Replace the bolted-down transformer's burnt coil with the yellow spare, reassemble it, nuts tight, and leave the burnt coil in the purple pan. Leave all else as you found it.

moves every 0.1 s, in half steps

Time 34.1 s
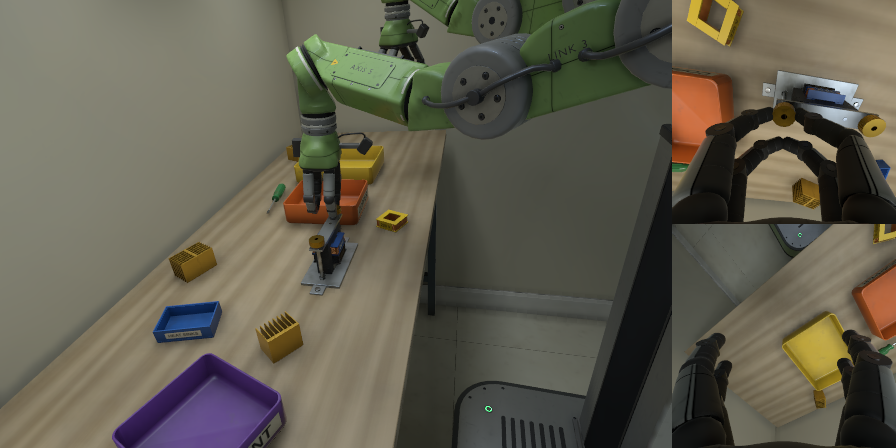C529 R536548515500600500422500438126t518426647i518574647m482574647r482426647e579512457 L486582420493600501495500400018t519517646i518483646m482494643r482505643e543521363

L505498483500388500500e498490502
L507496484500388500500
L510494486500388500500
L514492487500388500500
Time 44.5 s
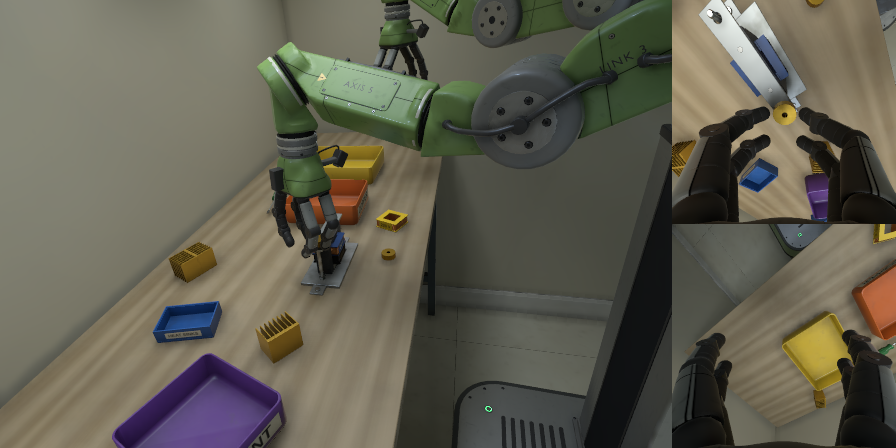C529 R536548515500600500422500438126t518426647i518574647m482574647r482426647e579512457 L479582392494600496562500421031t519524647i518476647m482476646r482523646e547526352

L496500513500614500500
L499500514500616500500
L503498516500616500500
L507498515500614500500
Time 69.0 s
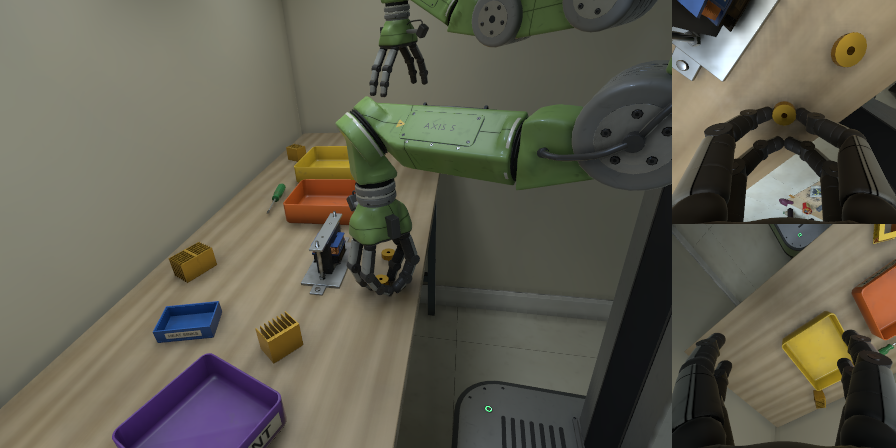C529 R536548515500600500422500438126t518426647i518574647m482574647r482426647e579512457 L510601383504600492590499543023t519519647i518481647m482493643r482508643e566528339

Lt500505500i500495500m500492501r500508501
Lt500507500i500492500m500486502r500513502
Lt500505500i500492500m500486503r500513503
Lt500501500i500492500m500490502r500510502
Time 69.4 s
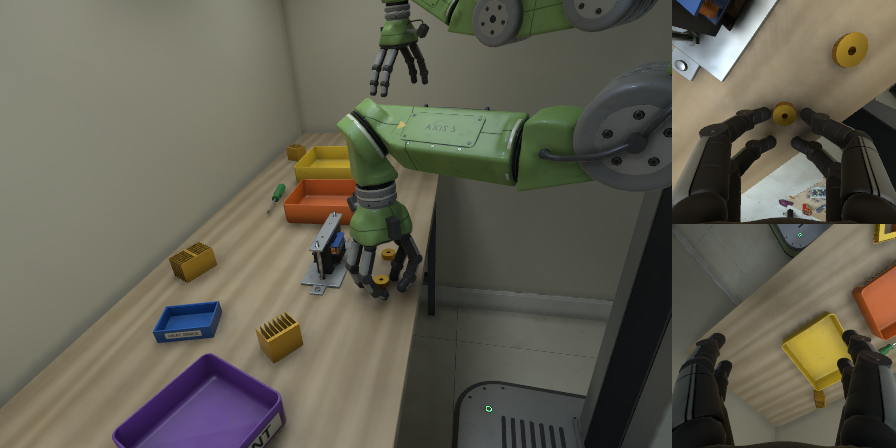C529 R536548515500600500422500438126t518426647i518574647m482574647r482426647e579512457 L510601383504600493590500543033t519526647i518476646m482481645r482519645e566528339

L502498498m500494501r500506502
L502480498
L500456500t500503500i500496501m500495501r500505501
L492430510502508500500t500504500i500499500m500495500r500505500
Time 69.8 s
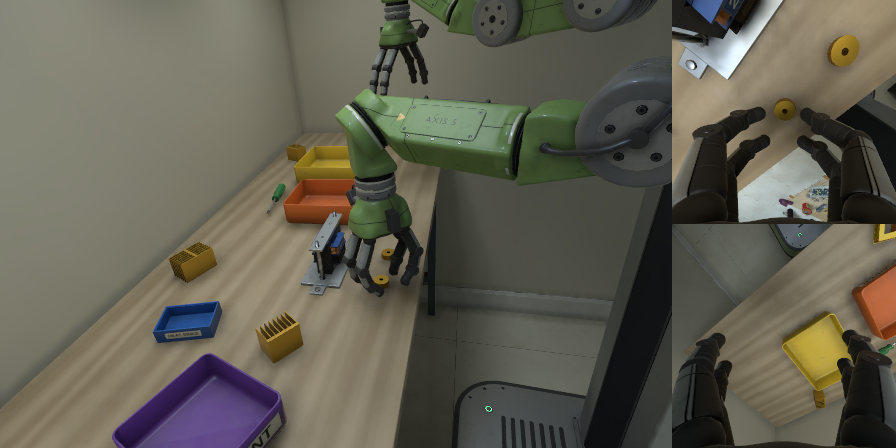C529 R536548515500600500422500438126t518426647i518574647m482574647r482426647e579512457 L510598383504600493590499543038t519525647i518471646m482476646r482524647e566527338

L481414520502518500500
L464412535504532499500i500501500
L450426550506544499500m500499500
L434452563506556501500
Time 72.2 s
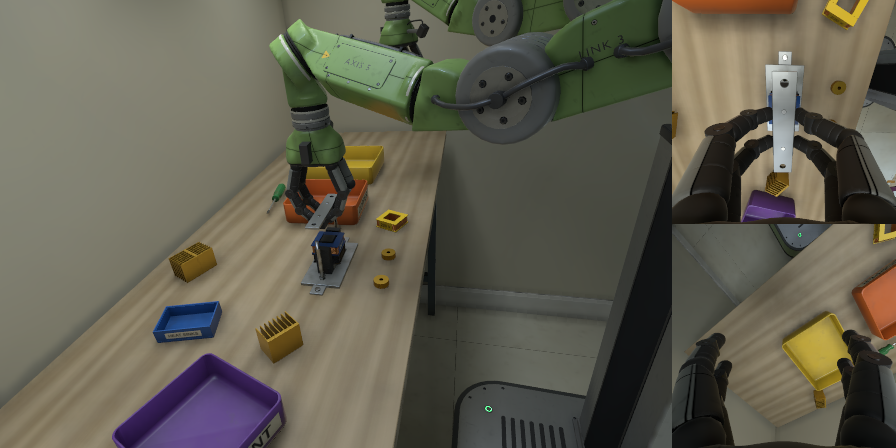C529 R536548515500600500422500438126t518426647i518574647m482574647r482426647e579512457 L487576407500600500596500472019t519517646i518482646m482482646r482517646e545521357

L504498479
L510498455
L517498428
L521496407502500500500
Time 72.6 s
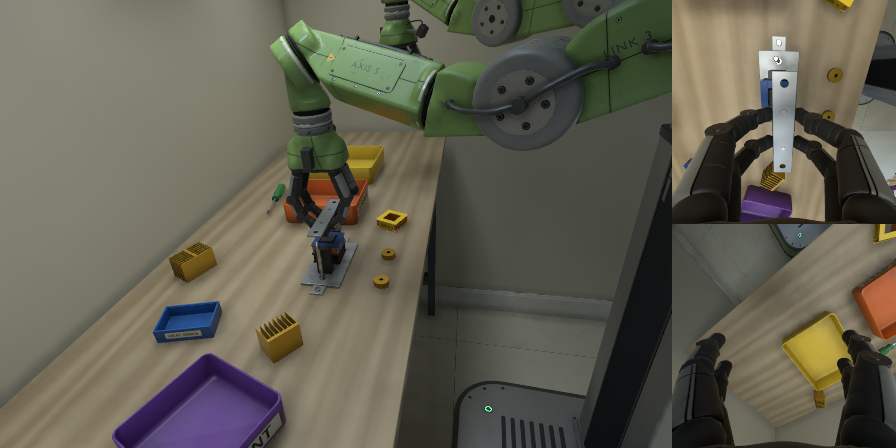C529 R536548515500600499422500438126t518426647i518574647m482574647r482426647e579511457 L488576398500600500596500472019t519517646i518482646m482482646r482517646e549522351

L523496396
L523502394
L521524405
L516550424500500498500
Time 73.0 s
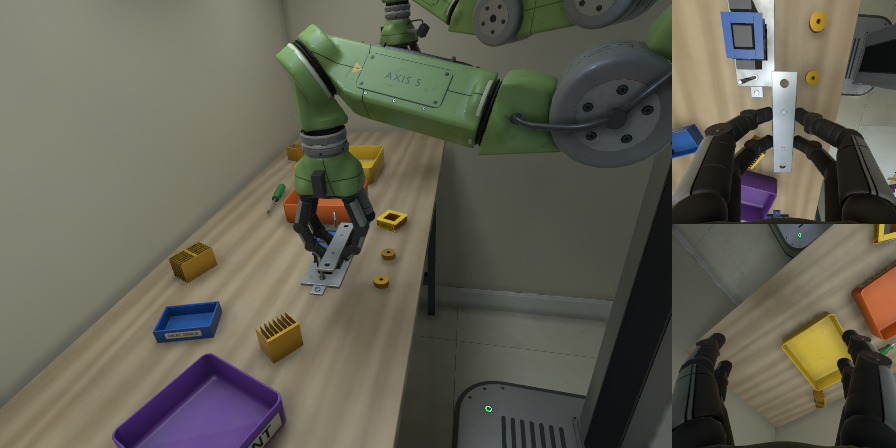C529 R536548515500600500422500438126t518426647i518574647m482574647r482426647e579512457 L493578376500600502596500471019t519517646i518482646m482482646r482517646e561524342

L510572455
L503584485t500480491i500530486m500528487r500472487
L502576498t500493498i500511497m500510497r500490497
L502558500t500501500i500499500m500499500r500501500
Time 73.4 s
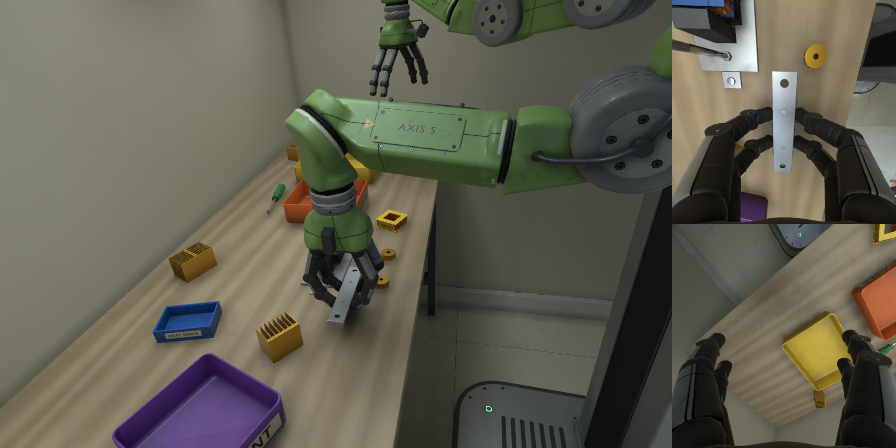C529 R536548515500600500422500438126t518426647i518574647m482574647r482426647e579512457 L494593371502600501596499471020t519517646i518482647m482482646r482517646e564530340

L502536500t500501500i500499500m500499500r500501500
L502520500t500501499i500499499m500499499r500501499
L502508500t500502499i500499499m500499499r500502499
Lt500506500i500495500m500494500r500506500
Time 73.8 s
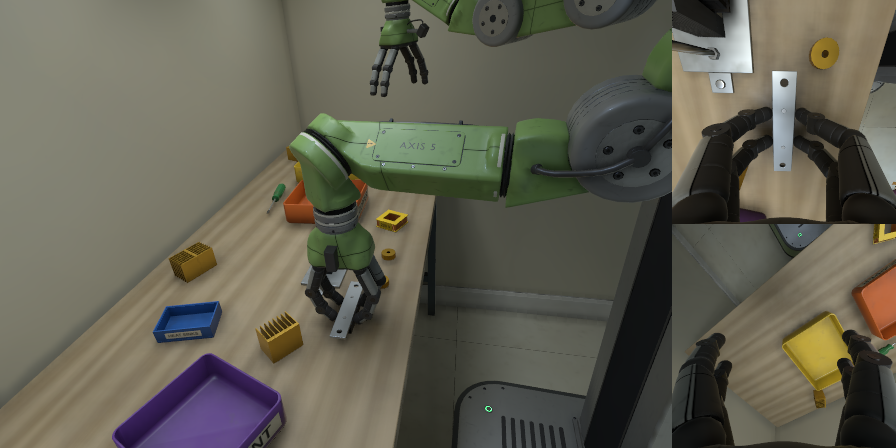C529 R536548515500600500422500438126t518426647i518574647m482574647r482426647e579512457 L494601371501600501596499472025t519520646i518479646m482479646r482520646e564531340

Lt500510500i500490500m500489500r500510500
Lt500508500i500492500m500491500r500508500
Lt500504500i500496500m500496500
L502496498
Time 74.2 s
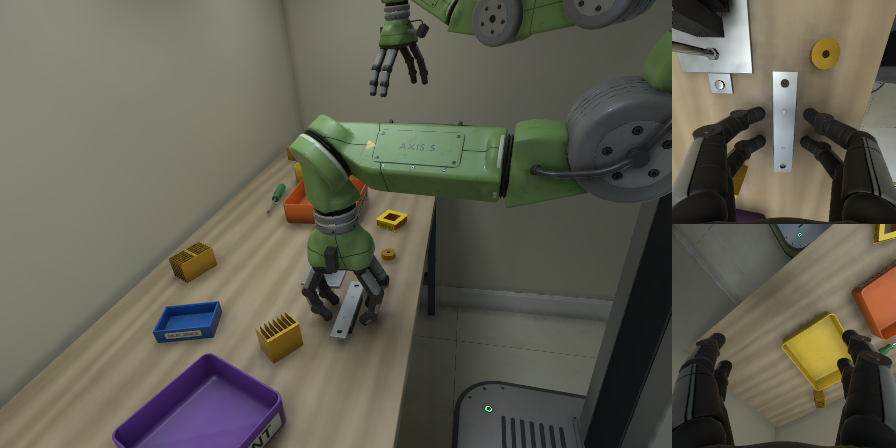C529 R536548515500600500422500438126t518426647i518574647m482574647r482426647e579512457 L494601371501600501596499471042t519529646i518471647m482470646r482529646e564531340

L502474498
L502446502t500504500i500496500m500497500r500504500
L500416512t500509500i500491500m500491500r500509500
L495398527t500511500i500489500m500490500r500510500
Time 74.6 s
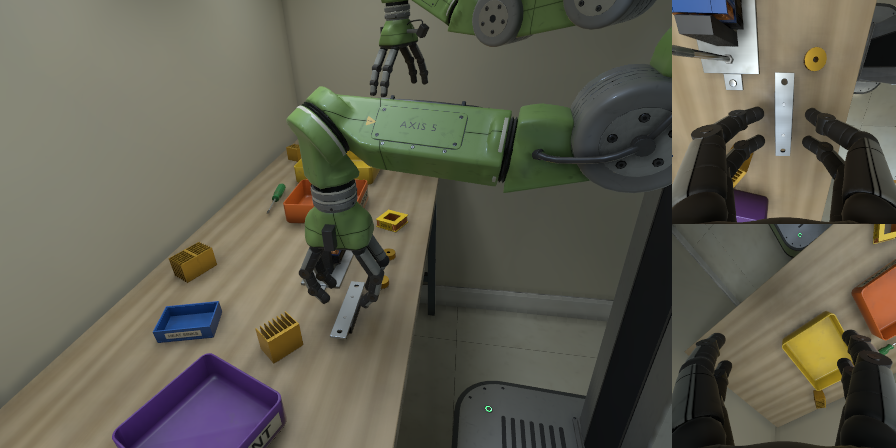C529 R536548515500600500422500438126t518426647i518574647m482574647r482426647e579512457 L494590372501600501596500472048t519533646i518468647m482468646r482532646e564528340

L487412559i500492500
L480440589498500500500
L476470610t500501500
L477494616
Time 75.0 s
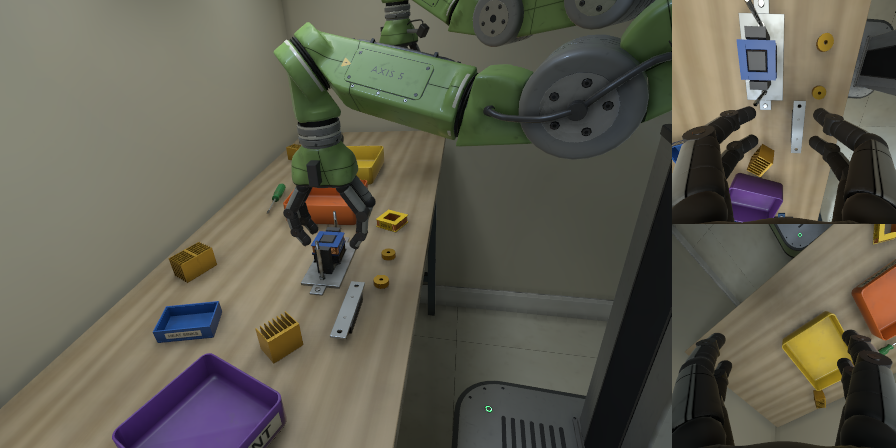C529 R536548515500600500422500438126t518426647i518574647m482574647r482426647e579512457 L490576390500600500596500471064t519540646i518460647m482461646r482539646e553522347

L482518601m500499501
L485538574
L493552538502500502500
L500558508t500497500i500503500m500503500r500497500
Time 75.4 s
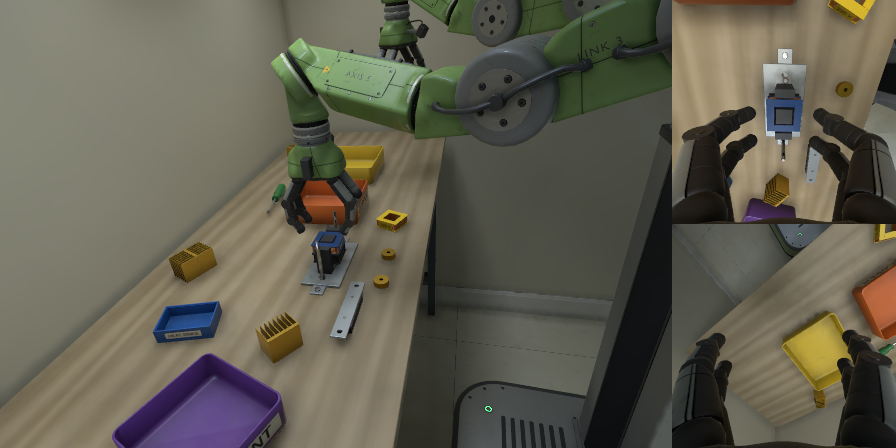C529 R536548515500600500422500438126t518426647i518574647m482574647r482426647e579512457 L486584407501600499596499471064t519540646i518460647m482460647r482539646e545522357

L501548496t500492500i500508500m500509500r500492500
L501532496t500488500i500512500m500512500r500488500
L502514498t500498500i500503500m500503500r500497500
L502504498t500491498i500514497m500514497r500486497
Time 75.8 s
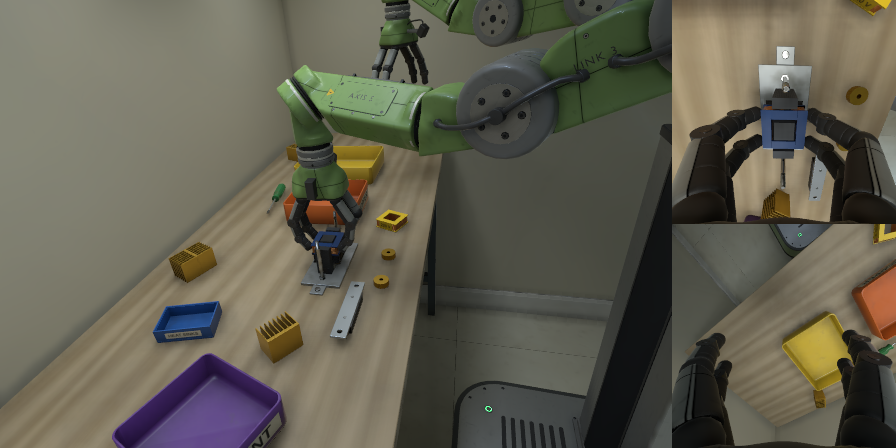C529 R536548515500600500422500438126t518426647i518574647m482574647r482426647e579512457 L487591407500600500596500471048t519532647i518468647m482468647r482532646e545525357

Lt500483495i500525492m500525492r500475493
Lt500476493i500533488m500533488r500467489
L502496498t500478493e498488502
L500482498e498482502
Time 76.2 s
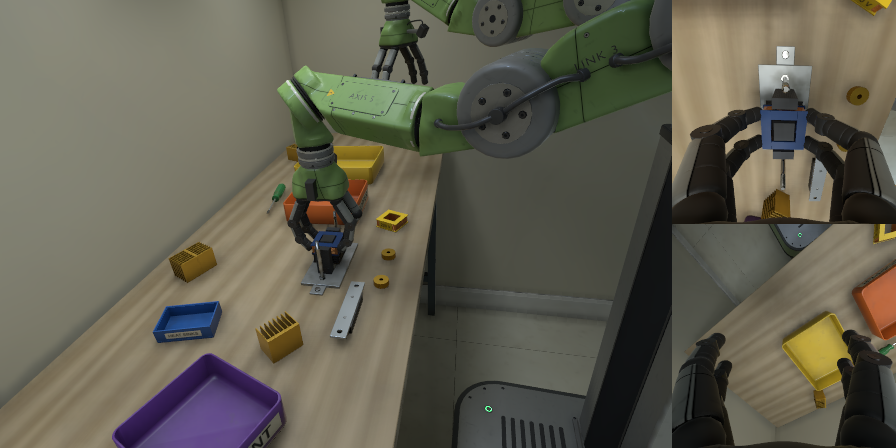C529 R536548515500600500422500438126t518426647i518574647m482574647r482426647e579511457 L487591407500600500596500471044t519530646i518470646m482470646r482529646e545524357

L500464498e498486500
L502450498
L502442498r500469489
L502446498
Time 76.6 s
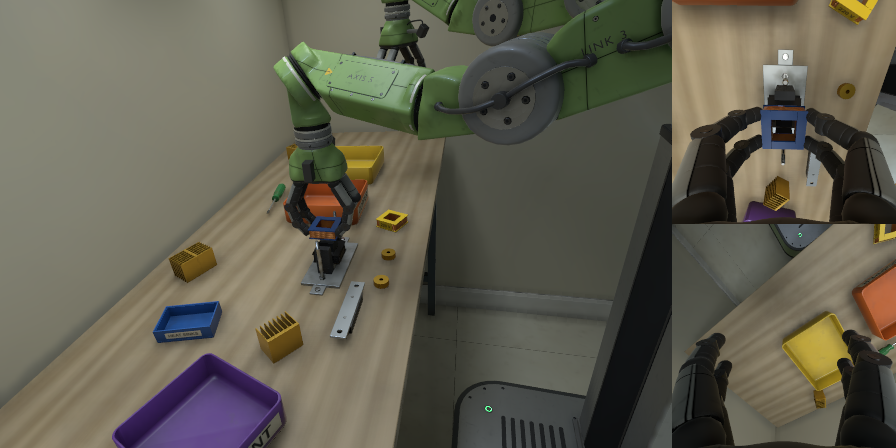C529 R536548515500600500422500438126t518426647i518574647m482574647r482426647e579511456 L487582407500600501596500472044t519530646i518470646m482470646r482529646e545521356

L502458498
L502478498
L500492500
hold
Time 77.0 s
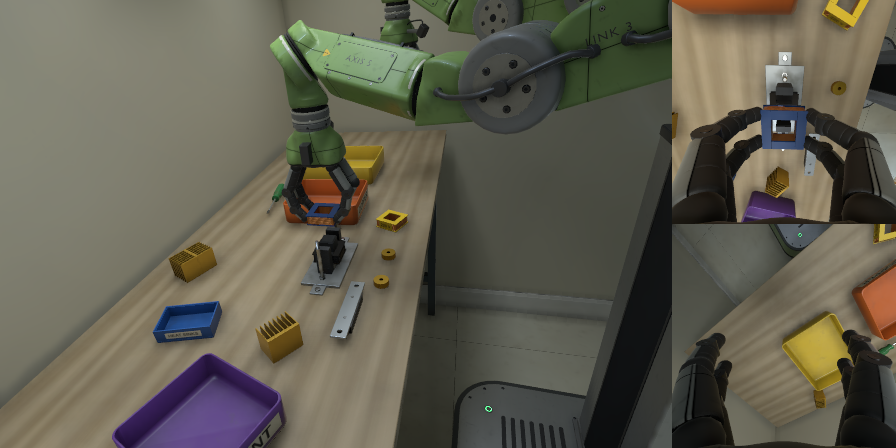C529 R536548515500600500422500438126t518426647i518574647m482574647r482426647e579511456 L487576407500600501596500471044t519530646i518470646m482470646r482529646e545518357

L502498498
L499498494
L484498481
L465498464
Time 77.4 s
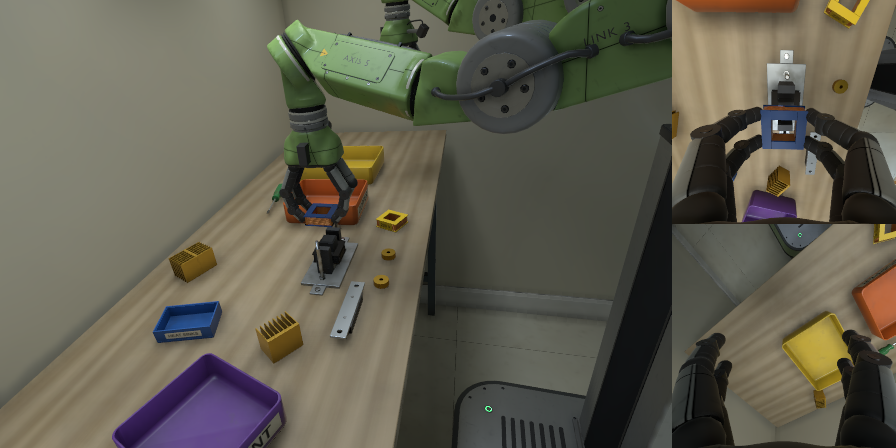C529 R536548515500600500422500438126t518426647i518574647m482574647r482426647e579511456 L485576406500600500596500472044t519530646i518470646m482470646r482529646e544518356

L440498442
L419500426502500498500
L412510419
L418526422502498500500
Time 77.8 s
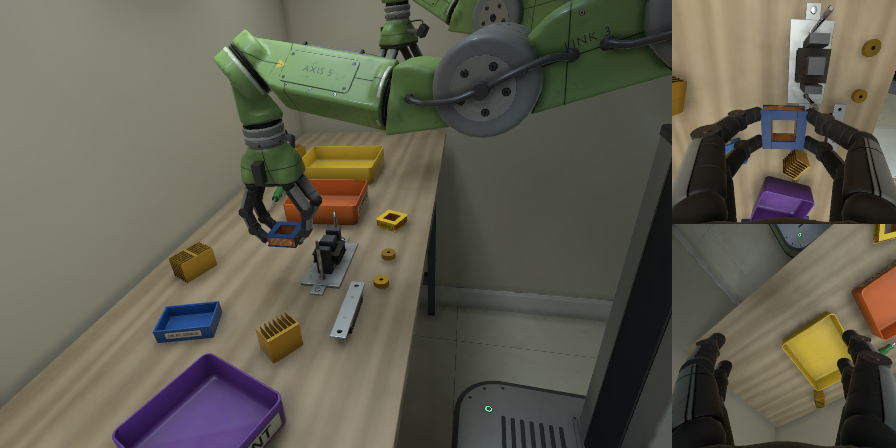C529 R536548515500600500422500438126t518426647i518574647m482574647r482426647e579511457 L469577391502600501596498472044t519530646i518470646m482470646r482529646e536518355

L438558438
L458584459500500502500t500484496i500525493m500524493r500476493
L479586477t500495499i500509499m500509499r500492499
L494572491t500501500i500499500m500499500r500501500
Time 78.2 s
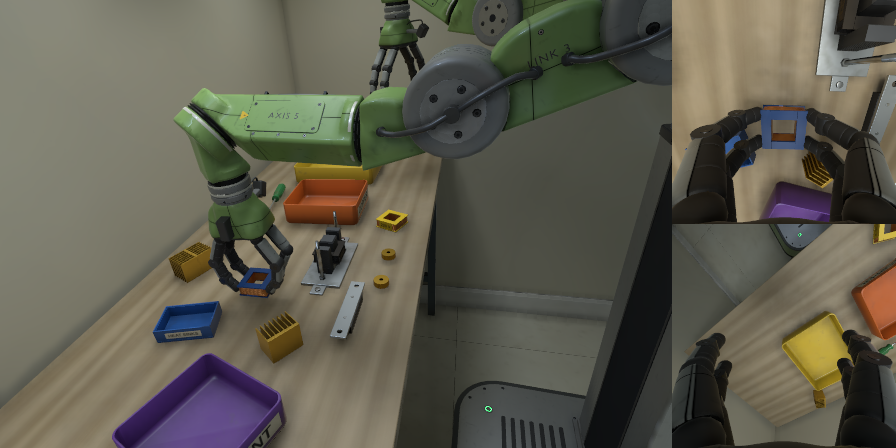C529 R536548515500600500422500438126t518426647i518574647m482574647r482426647e579511456 L458593382503600502596498472045t519530646i518469646m482469646r482530646e529522353

L502550498t500501500i500499500m500499500r500501500
L502528502t500501500i500498500m500498500r500501500
L502512502t500502500i500498500m500498500r500502500
Lt500506500i500495500m500495500r500506500
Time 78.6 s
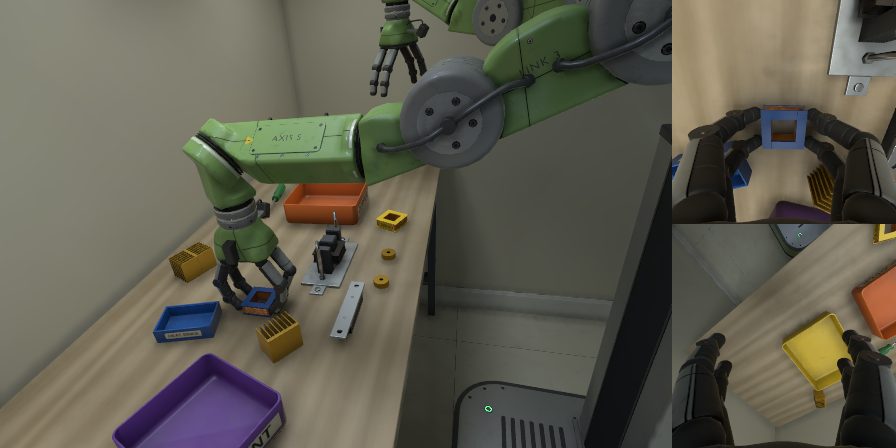C529 R536548515500600500422500438126t518426647i518574647m482574647r482426647e579511456 L458601382502600502596499472049t519532646i518467646m482467647r482532646e528525354

Lt500508500i500493500m500493500r500508500
Lt500506500
hold
L504494497
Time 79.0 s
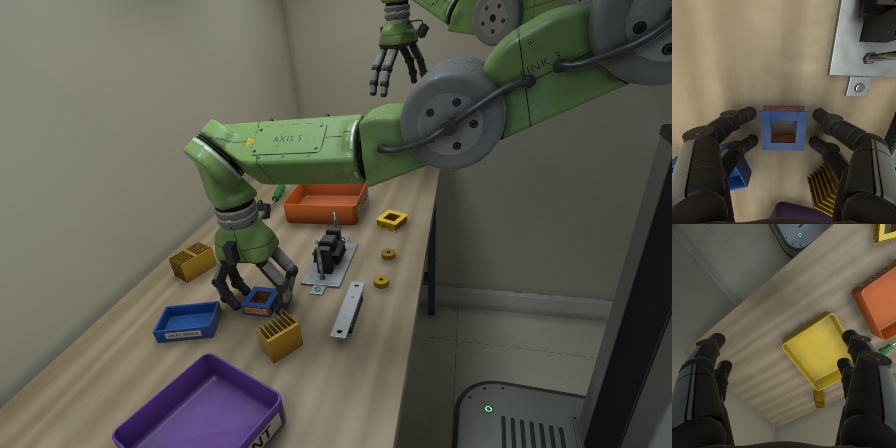C529 R536548515500600500422500438126t518426647i518574647m482574647r482426647e579511456 L458601382502600502596499472062t519539646i518461646m482461647r482539646e528525353

L504476497
L504452501
L510424508e508486500
L521406516
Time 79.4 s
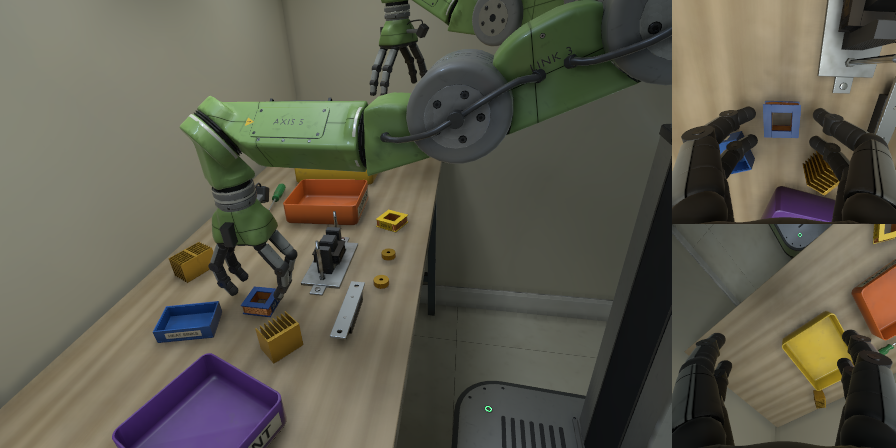C529 R536548515500600500422500438126t518426647i518574647m482574647r482426647e579511456 L459591382501600502596499472063t519540646i518460646m482460646r482540646e530523353

L543410535
L563430555498500500500
L578462569
L585490576
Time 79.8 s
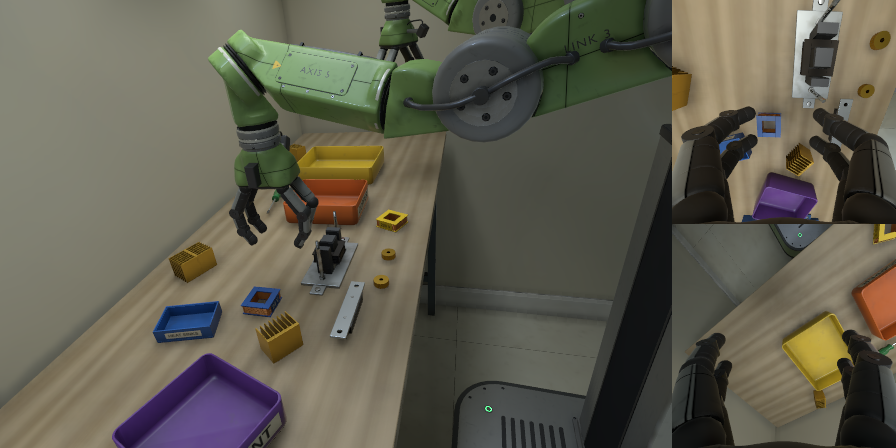C529 R536548515500600500422500438126t518426647i518574647m482574647r482426647e579511456 L471576393500600501596500472063t519540646i518460646m482460646r482540646e538519355

L585508574498502498500
L575520565
L546546540500500500500
L519568515
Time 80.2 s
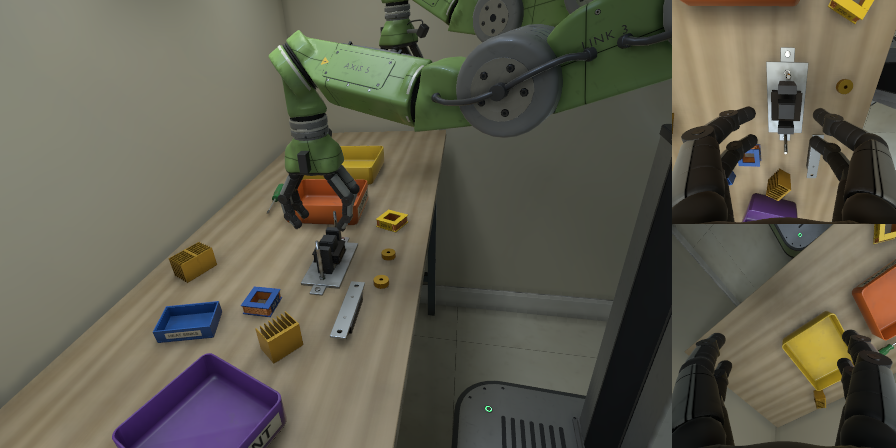C529 R536548515500600500422500438126t518426647i518574647m482574647r482426647e579511457 L486581407500600500596500472063t519540646i518460646m482460646r482540646e545520357

L506570501
L502556498t500497500i500503500m500503500r500497500
L501540496t500492500i500508500m500508500r500492500
L502526498t500488500i500512500m500512500r500488500
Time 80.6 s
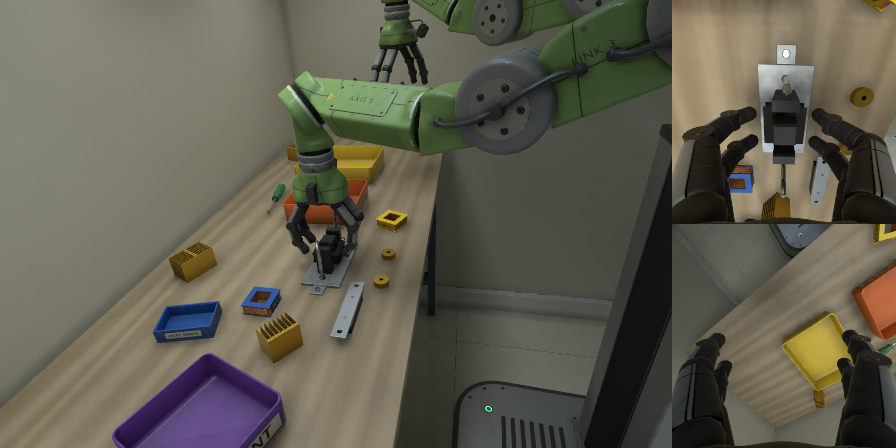C529 R536548515500600500422500438126t518426647i518574647m482574647r482426647e579511456 L486594407500600500596500472058t519537646i518463646m482462647r482537646e545524357

L502514498t500498500i500504500m500504500r500496500
Lt500491498i500514497m500514497r500486497
Lt500484496i500525493m500524493r500476493
Lt500477493i500532489m500532489r500468489
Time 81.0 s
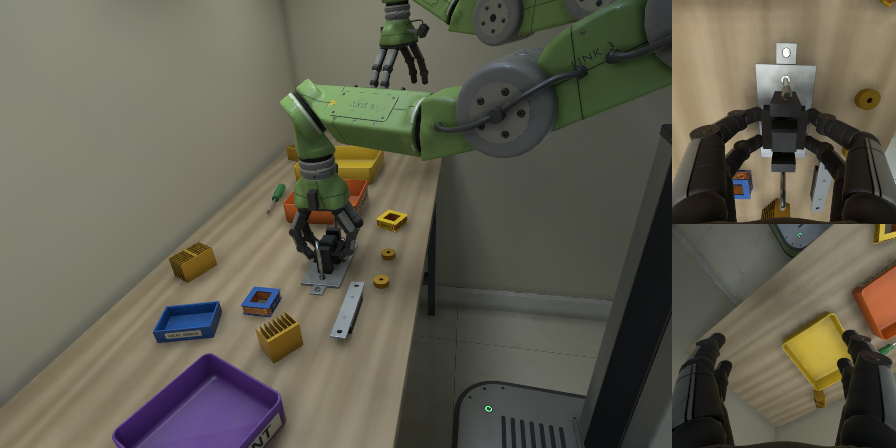C529 R536548515500600500422500438126t518426647i518574647m482574647r482426647e579511456 L487596407500600500596500472044t519530646i518470646m482470646r482530646e545525357

L502496498
L502482498
L502466500
L502454500
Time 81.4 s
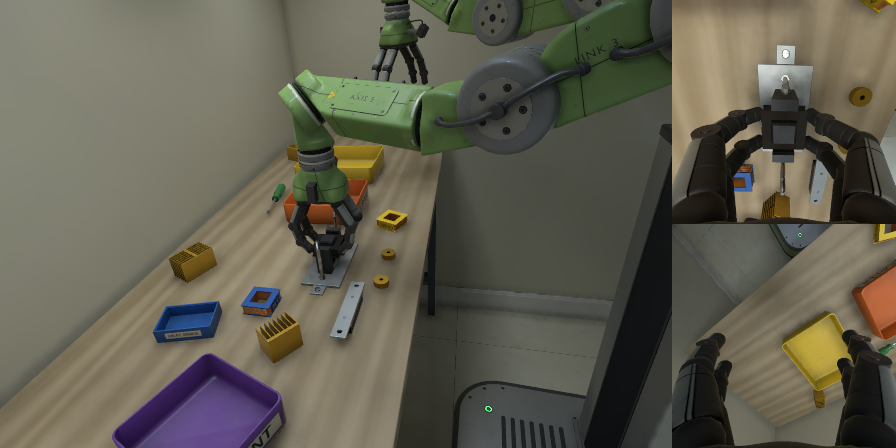C529 R536548515500600500422500438126t518426647i518574647m482574647r482426647e579511456 L487591407500600500596500472044t519530646i518470646m482470646r482530646e545524357

L500444498
L500442498e496486503
L502446498
L502454498
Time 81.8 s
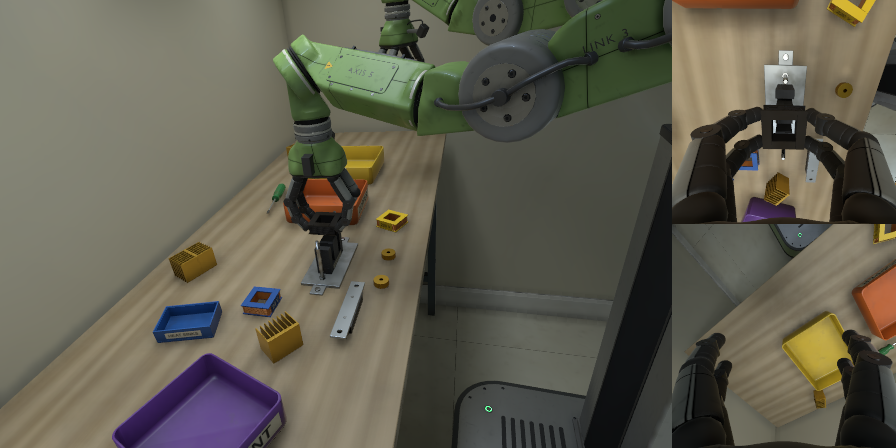C529 R536548515500600500422500438126t518426647i518574647m482574647r482426647e579511457 L487580407500600500596500472044t519530646i518470646m482470646r482530646e545521356

L502462498
L502478498
hold
hold
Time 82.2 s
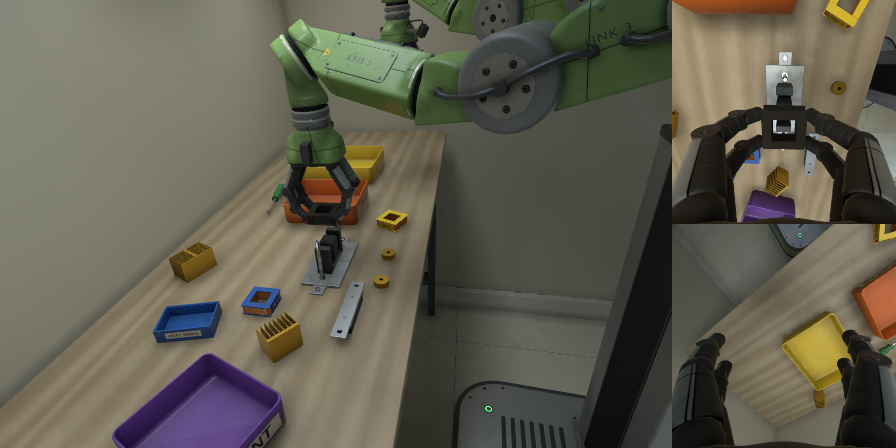C529 R536548515500600500422500438126t518426647i518574647m482574647r482426647e579511457 L487576407500600500596500472044t519530646i518470646m482470646r482530646e545519357

L492498477500490500500
L479498451500480500500
L467498423500468500500
L459500400500458500500
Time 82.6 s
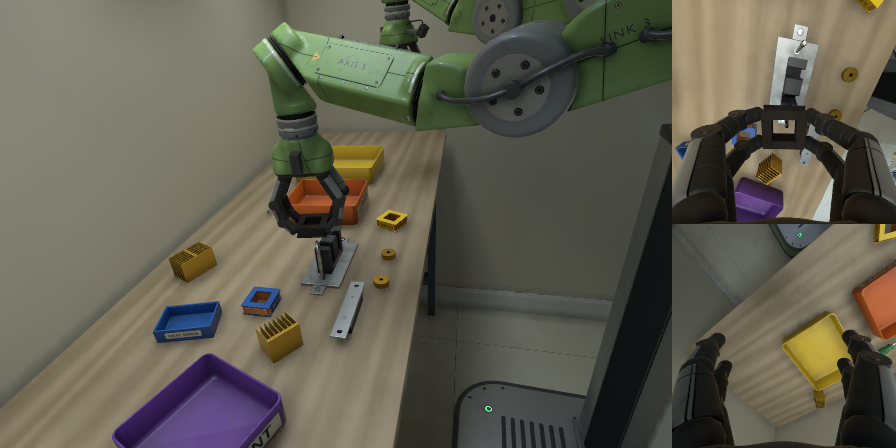C529 R536548515500600500422500438126t518426647i518574647m482574647r482426647e579511457 L481576395500600500600500490044t519530646i518470646m482470646r482530646e545518353

L453500389500454500500
L452502387500454500500
Re498498500 L452506387500452500500e487508476
L451508389498452500500
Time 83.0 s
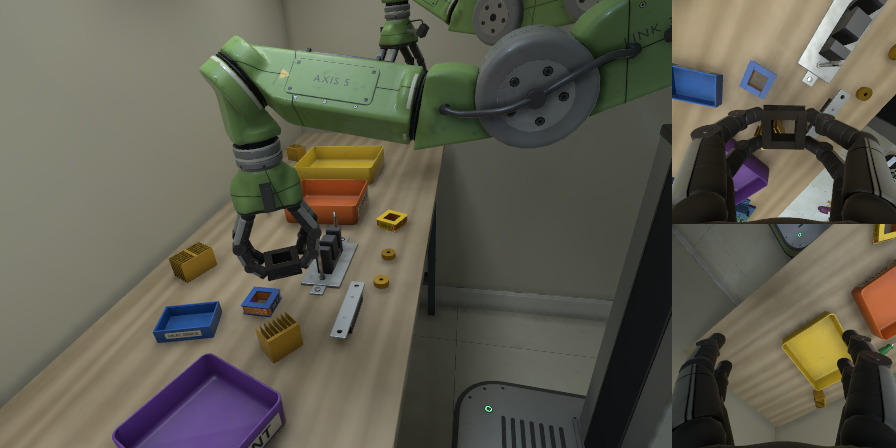C529 R536548515500600499422500438126t518426647i518574647m482574647r482426647e579511456 L470577370501600501597499526044t519530646i518470646m482470646r482530646e544519347

L451510389498452500500
L452510387498452502500
L452512387498452502500
L453512389498454500500
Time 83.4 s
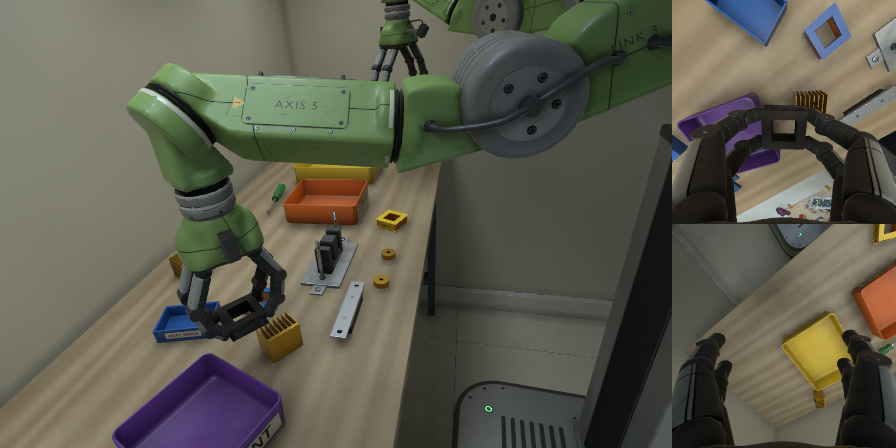C529 R536548515500600500422500438126t518426647i518574647m482574647r482426647e579511456 L459580346501600501581499559044t519530646i518470646m482470646r482530646e537519342

L453512391498454500500
L455510399498456502500
L465506421498466502500
L478504445498478502500
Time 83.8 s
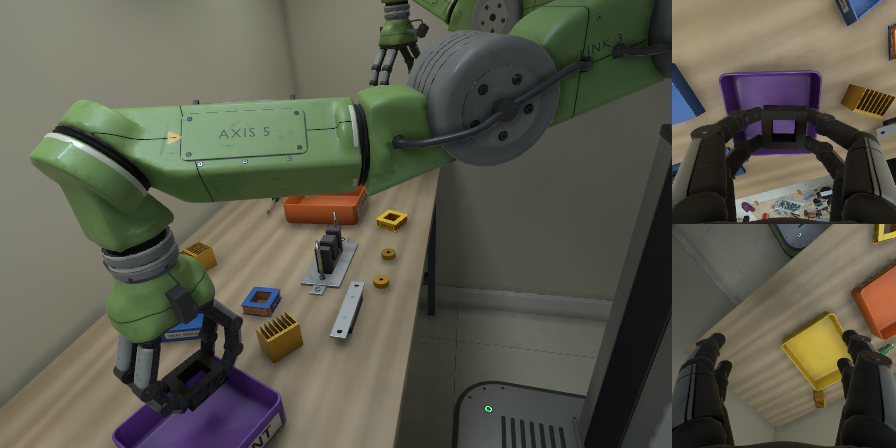C529 R536548515500600500422500438126t518426647i518574647m482574647r482426647e579511456 L451583326501600501561499579044t519530646i518470646m482470646r482530646e528517336

L489500474498488502500
L499498492
hold
hold
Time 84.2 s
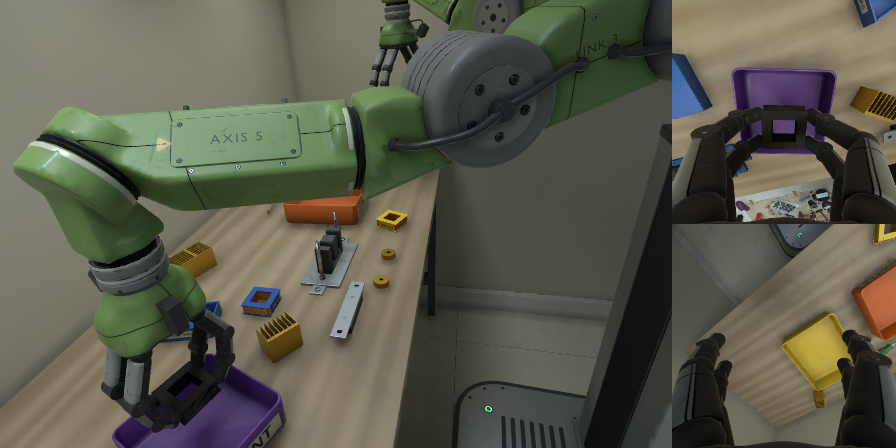C529 R536548515500600500422500438126t518426647i518574647m482574647r482426647e579511456 L450583324500600500558500581044t519530646i518470646m482470646r482530646e526517335

hold
hold
L502498502
hold
L500496502
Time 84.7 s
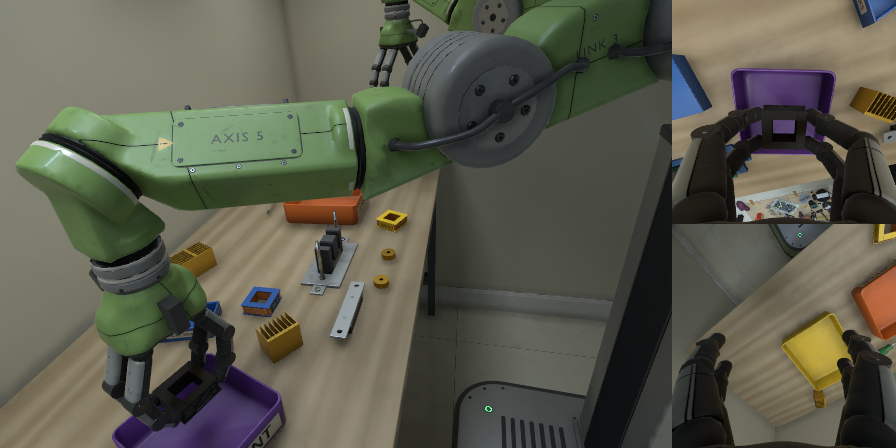C529 R536548515500600500422500438126t518426647i518574647m482574647r482426647e579511456 L450583324500600500558500581044t519530646i518470646m482470646r482530646e526517335

hold
L502498500
hold
L504506497
L505520493
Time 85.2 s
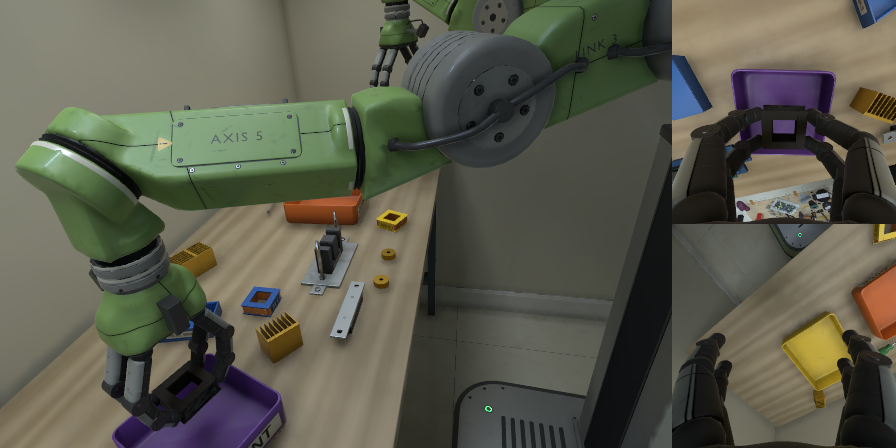C529 R536548515500600500422500438126t518426647i518574647m482574647r482426647e579511456 L450584324500600500558500581044t519530646i518470646m482470646r482530646e526517335

L507538493
L505552495
L504556497t500489497i500516496m500516496r500484496
L502546500t500501500i500501500m500501500r500499500
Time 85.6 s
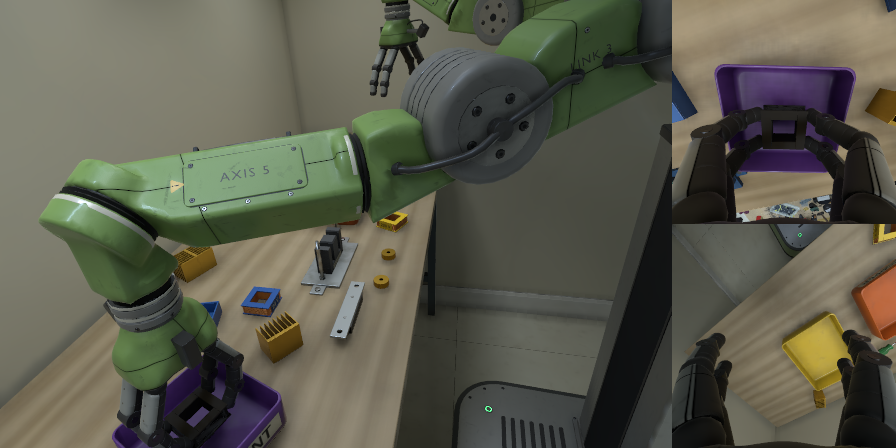C529 R536548515500600500422500438126t518426647i518574647m482574647r482426647e579511456 L450594323500600500558500581044t519530646i518470646m482470646r482530646e526520334

L502530500i500499500m500499500r500501500
L504520499t500501500i500499500m500499500r500501500
L504512499t500501500i500498500m500498500r500501500
Lt500502500i500498500m500498500r500502500
